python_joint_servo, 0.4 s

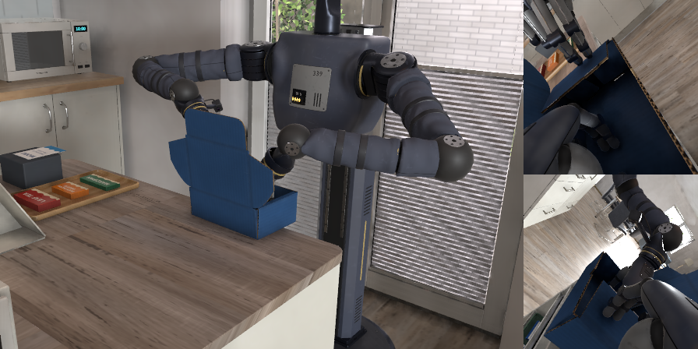R joints 78 56 -87 127 89 -37 -28, 410 -54 962, 22 23 -95, -2 97 23, 48, tips 15 14 124, 23 74 125, 6 79 126, -10 40 66, -22 39 59. L joints 59 47 -70 113 83 -60 -27, 449 91 887, 6 2 -100, -10 99 2, 30, tips 15 -23 124, 22 -66 124, 6 -71 125, -10 -40 65, -22 -39 59. Torso joints 678. Base. Camera 1327 833 1379, -73 -60 -32, -64 77 2
right.servo_j([1.365, 0.970, -1.525, 2.213, 1.559, -0.653, -0.481])
right.gripper.move(0.048)
right.move_thumb(0.015, 0.014, 0.124)
right.move_index(0.023, 0.074, 0.125)
right.move_middle(0.006, 0.079, 0.126)
right.move_ring(-0.010, 0.040, 0.066)
right.move_little(-0.022, 0.039, 0.059)
left.servo_j([1.037, 0.828, -1.222, 1.970, 1.441, -1.054, -0.478])
left.gripper.move(0.030)
left.move_thumb(0.015, -0.023, 0.124)
left.move_index(0.022, -0.066, 0.124)
left.move_middle(0.006, -0.071, 0.125)
left.move_ring(-0.010, -0.040, 0.065)
left.move_little(-0.022, -0.039, 0.059)
torso.move(0.678)
base.move(0.000, 0.000, 0.000)

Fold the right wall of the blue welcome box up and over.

right.servo_j([1.436, 0.803, -1.625, 2.186, 1.310, -0.841, -0.183])
right.gripper.move(0.010)
right.move_thumb(0.017, 0.040, 0.119)
right.move_index(0.022, 0.063, 0.123)
right.move_middle(0.006, 0.065, 0.122)
right.move_ring(-0.010, 0.040, 0.063)
right.move_little(-0.021, 0.039, 0.057)
left.servo_j([1.011, 0.827, -1.240, 1.946, 1.436, -1.042, -0.509])
left.gripper.move(0.032)
left.move_thumb(0.015, -0.023, 0.125)
left.move_index(0.023, -0.070, 0.126)
left.move_little(-0.021, -0.039, 0.059)
torso.move(0.675)
